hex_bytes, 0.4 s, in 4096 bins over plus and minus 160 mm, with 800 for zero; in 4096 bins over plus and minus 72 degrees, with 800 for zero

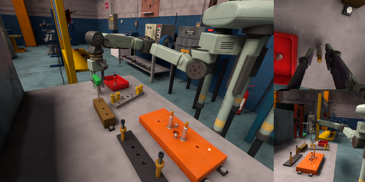R -202 315 685, -1 100 -1, -71 -1 -70, 32. Base. Camera 364, 1 45 89, 100 -3 0

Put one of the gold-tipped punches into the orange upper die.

800800808800800800FFF800800800
